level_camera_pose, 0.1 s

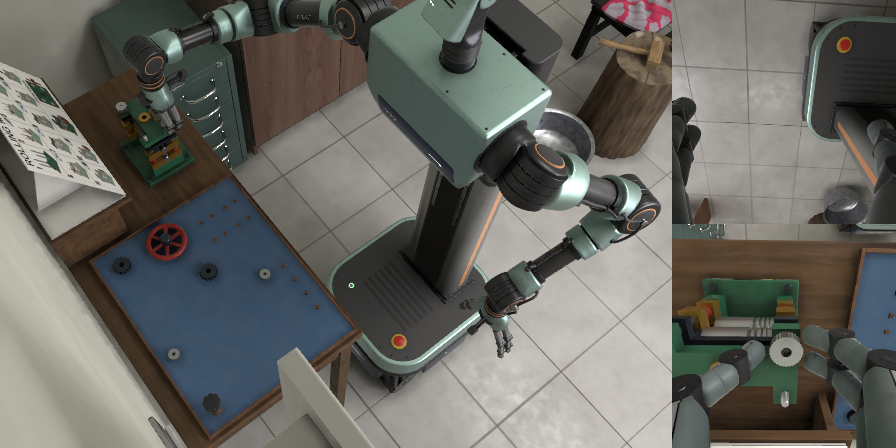R -377 1463 1032, 1 100 0, 66 -1 -75, 29, tips 0 -24 146, 12 22 146, -12 22 147. L 403 1732 612, 0 100 0, -62 0 79, 126, tips 0 75 145, 12 -74 147, -12 -74 147. Base. Camera 2446, 2 89 46, 100 -2 0
R406866508501600500566499425029t500500500i500500500m500500500 L601933403500600500438500579126t500500500i500500500m500500500 B500500500

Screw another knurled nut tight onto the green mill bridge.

R406866508500600500594500466028t500501500
